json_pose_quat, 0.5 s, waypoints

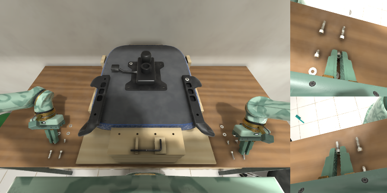R 243 -430 822, -57 0 -82, 1 100 -1, 9. L 291 421 818, -57 0 -82, -1 100 0, 8. Base. Head 0 54. Camera 131 0 1386, 58 0 -81, 0 -100 0
{"right": {"position": [0.243, -0.430, 0.822], "rotation": [0.298, -0.004, -0.955, 0.003], "gripper": 0.009}, "left": {"position": [0.291, 0.421, 0.818], "rotation": [0.300, 0.005, -0.954, 0.000], "gripper": 0.008}, "base": [0.000, 0.000, 0.000], "head": [0.001, 0.948]}

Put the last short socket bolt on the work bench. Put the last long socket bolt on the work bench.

{"right": {"position": [0.243, -0.430, 0.819], "rotation": [0.296, -0.002, -0.955, 0.003], "gripper": 0.000}, "left": {"position": [0.293, 0.421, 0.817], "rotation": [0.298, 0.006, -0.955, 0.000], "gripper": 0.000}}
